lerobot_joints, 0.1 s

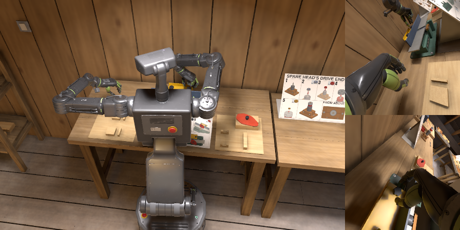R joints 102 13 -114 83 93 -103 161, 491 -123 163, 1 5 -100, -10 -99 -5, 47, tips 15 16 124, 23 77 125, 6 78 125, -10 40 66, -21 39 60. L joints 74 91 -87 104 137 -48 -71, 402 352 168, 13 -23 -97, -48 84 -26, 24, tips 15 -27 124, 21 -66 126, 5 -66 125, -13 -67 121, -27 -68 110. Torso joints 468. Base. Camera -1079 -141 1501, 69 6 -72, 5 -100 -3
{"right_j1.pos": 101.6, "right_j2.pos": 13.3, "right_j3.pos": -113.6, "right_j4.pos": 83.3, "right_j5.pos": 93.3, "right_j6.pos": -103.2, "right_j7.pos": 161.5, "right_grip.pos": 49, "right_thumb_x.pos": 14.6, "right_thumb_y.pos": 15.9, "right_thumb_z.pos": 124.3, "right_index_x.pos": 23.5, "right_index_y.pos": 77.5, "right_index_z.pos": 125.4, "right_middle_x.pos": 6.1, "right_middle_y.pos": 77.9, "right_middle_z.pos": 125.0, "right_ring_x.pos": -9.8, "right_ring_y.pos": 40.0, "right_ring_z.pos": 66.0, "right_little_x.pos": -21.2, "right_little_y.pos": 39.2, "right_little_z.pos": 59.9, "left_j1.pos": 74.1, "left_j2.pos": 90.8, "left_j3.pos": -87.2, "left_j4.pos": 104.1, "left_j5.pos": 137.0, "left_j6.pos": -48.3, "left_j7.pos": -71.4, "left_grip.pos": 25, "left_thumb_x.pos": 15.2, "left_thumb_y.pos": -27.1, "left_thumb_z.pos": 123.8, "left_index_x.pos": 20.9, "left_index_y.pos": -66.2, "left_index_z.pos": 125.7, "left_middle_x.pos": 4.5, "left_middle_y.pos": -65.8, "left_middle_z.pos": 124.8, "left_ring_x.pos": -12.7, "left_ring_y.pos": -66.7, "left_ring_z.pos": 121.3, "left_little_x.pos": -27.3, "left_little_y.pos": -68.4, "left_little_z.pos": 109.5, "t1.pos": 467.7, "forward.pos": 0.0, "left.pos": 0.0, "turn_left.pos": 0.0}

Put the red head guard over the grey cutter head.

{"right_j1.pos": 104.7, "right_j2.pos": 14.2, "right_j3.pos": -115.6, "right_j4.pos": 87.0, "right_j5.pos": 92.7, "right_j6.pos": -100.8, "right_j7.pos": 157.0, "right_grip.pos": 49, "right_thumb_x.pos": 14.3, "right_thumb_y.pos": 15.3, "right_thumb_z.pos": 124.6, "right_index_x.pos": 23.4, "right_index_y.pos": 77.3, "right_index_z.pos": 125.4, "right_middle_x.pos": 6.1, "right_middle_y.pos": 77.7, "right_middle_z.pos": 125.0, "right_ring_x.pos": -9.9, "right_ring_y.pos": 40.1, "right_ring_z.pos": 65.4, "right_little_x.pos": -20.9, "right_little_y.pos": 39.3, "right_little_z.pos": 60.0, "left_j1.pos": 74.2, "left_j2.pos": 90.9, "left_j3.pos": -87.1, "left_j4.pos": 104.2, "left_j5.pos": 136.9, "left_j6.pos": -48.4, "left_j7.pos": -71.3, "left_grip.pos": 25, "left_thumb_x.pos": 15.2, "left_thumb_y.pos": -27.2, "left_thumb_z.pos": 123.8, "left_index_x.pos": 20.9, "left_index_y.pos": -66.1, "left_index_z.pos": 125.7, "left_middle_x.pos": 4.5, "left_middle_y.pos": -65.9, "left_middle_z.pos": 124.8, "left_ring_x.pos": -12.8, "left_ring_y.pos": -66.3, "left_ring_z.pos": 121.2, "left_little_x.pos": -27.4, "left_little_y.pos": -68.5, "left_little_z.pos": 109.5, "t1.pos": 466.9, "forward.pos": 0.0, "left.pos": 0.0, "turn_left.pos": 0.0}
